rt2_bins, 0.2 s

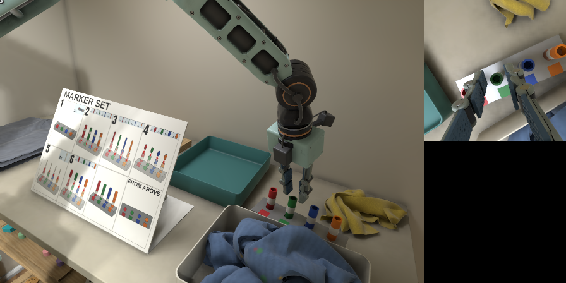R 561 -424 121, 33 -11 -94, -33 -94 0, 30. Base. Camera -10 -490 494, 80 41 -44, 49 -87 6

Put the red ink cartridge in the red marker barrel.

0 128 128 130 128 128 128 200 128 128 128
